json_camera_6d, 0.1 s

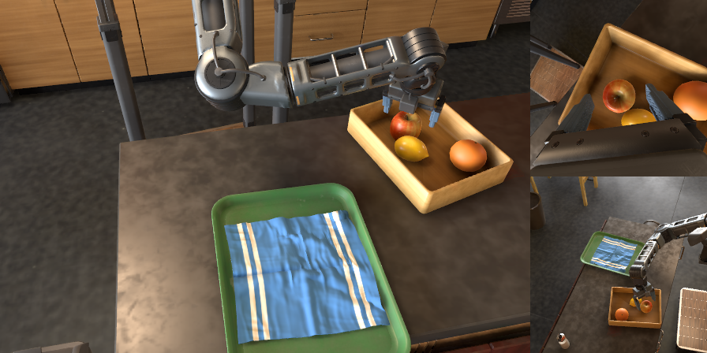R 323 -143 1063, 19 36 91, 88 35 -32, 92. Camera 750, 0 -69 -72
{"arm": {"position": [0.323, -0.143, 1.063], "rotation": [0.434, -0.867, 0.247, 0.880, 0.350, -0.320], "gripper": 0.092}}

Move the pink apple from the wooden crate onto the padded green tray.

{"arm": {"position": [0.326, -0.132, 1.084], "rotation": [0.413, -0.873, 0.259, 0.893, 0.331, -0.306], "gripper": 0.092}}
